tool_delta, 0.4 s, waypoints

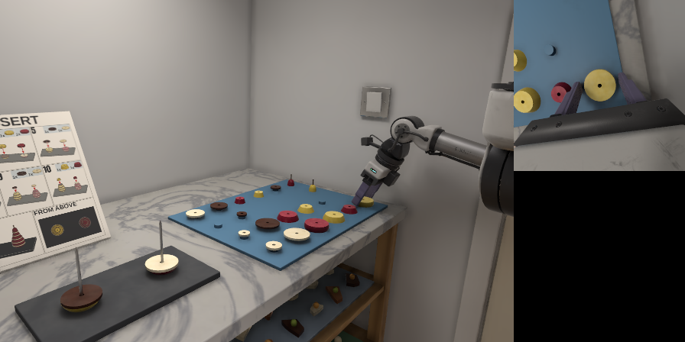R 303 324 966, -32 90 29, 68 1 73, 67. Base. Camera 352, 0 25 97, 100 -2 0

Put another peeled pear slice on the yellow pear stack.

R499500502500500500479
